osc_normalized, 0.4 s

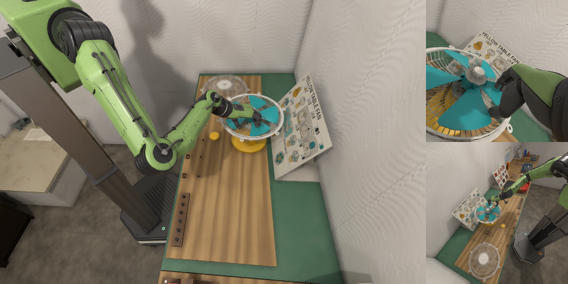R 421 -433 213, 20 -14 -97, 79 -56 24, 49, tips 12 16 124, 21 80 126, 4 80 125, -12 81 121. Base. Camera -77 -792 887, 40 46 -79, 70 -71 -7

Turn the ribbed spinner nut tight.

[0.001, 0.023, -0.001, -0.001, 0.002, 0.024, -0.11, 0.012, -0.014, -0.004, 0.000, 0.000, 0.000, 0.000, 0.000, 0.000, 0.000, 0.000, 0.000, 0.000, 0.000, 0.000]
